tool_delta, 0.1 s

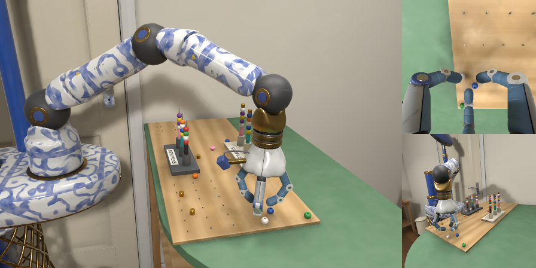R 132 402 584, -2 100 0, 29 1 96, 30, tips 0 -23 132, 20 11 132, -20 11 132. Base. Camera 446, 0 37 93, 100 -1 0

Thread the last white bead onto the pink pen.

R485489509500498500500t500500500i500500500m501499500 B500500500
